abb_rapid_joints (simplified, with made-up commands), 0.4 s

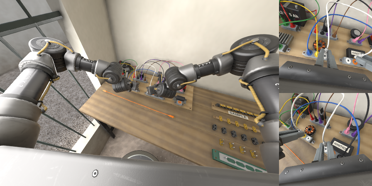R joints 99 14 -119 115 -44 -48 -25, 571 -36 90, 68 30 -67, 41 -91 0, 11. L joints 94 21 -114 113 -48 -50 -28, 601 82 88, 71 -22 -67, -30 -95 0, 11. Torso joints 738. Base. Camera 126 6 577, 62 5 -78, 8 -100 0
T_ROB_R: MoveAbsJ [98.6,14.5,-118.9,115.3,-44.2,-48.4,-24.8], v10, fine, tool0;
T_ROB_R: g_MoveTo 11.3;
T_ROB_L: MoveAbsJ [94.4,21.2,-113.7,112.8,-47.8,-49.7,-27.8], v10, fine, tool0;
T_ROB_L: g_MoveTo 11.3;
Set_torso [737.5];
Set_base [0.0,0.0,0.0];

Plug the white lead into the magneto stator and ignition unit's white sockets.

T_ROB_R: MoveAbsJ [97.4,15.0,-119.4,114.8,-41.8,-49.1,-27.7], v20, fine, tool0;
T_ROB_R: g_MoveTo 0.3;
T_ROB_L: MoveAbsJ [93.6,21.4,-114.0,112.3,-46.3,-50.2,-29.4], v20, fine, tool0;
T_ROB_L: g_MoveTo 0.0;
